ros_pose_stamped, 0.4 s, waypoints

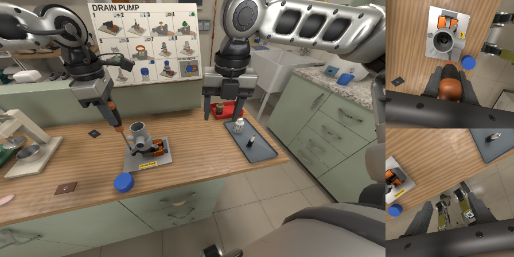R 353 -196 252, 0 0 -100, -41 -91 0, 66. L 475 88 234, 0 -2 -100, -99 10 0, 29. Base. Head -20 44. Camera 118 -28 473, 68 -25 -69, -34 -94 0
right_pose: {position: {x: 0.3533, y: -0.1964, z: 0.2521}, orientation: {x: -0.978, y: 0.211, z: -0.001, w: 0.001}}
right_gripper: {position: 0.0660}
left_pose: {position: {x: 0.4748, y: 0.0884, z: 0.2344}, orientation: {x: 0.671, y: -0.742, z: 0.007, w: 0.009}}
left_gripper: {position: 0.0289}
base: {forward: 0.0000, left: 0.0000, turn_left: 0.000}
head: {pan: -0.350, tilt: 0.767}

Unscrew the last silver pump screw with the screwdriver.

right_pose: {position: {x: 0.3530, y: -0.1958, z: 0.2513}, orientation: {x: -0.978, y: 0.211, z: -0.001, w: 0.001}}
left_pose: {position: {x: 0.4741, y: 0.0866, z: 0.2344}, orientation: {x: 0.305, y: -0.952, z: 0.001, w: 0.010}}
left_gripper: {position: 0.0000}
base: {forward: -0.0005, left: 0.0000, turn_left: 0.000}
head: {pan: -0.348, tilt: 0.766}
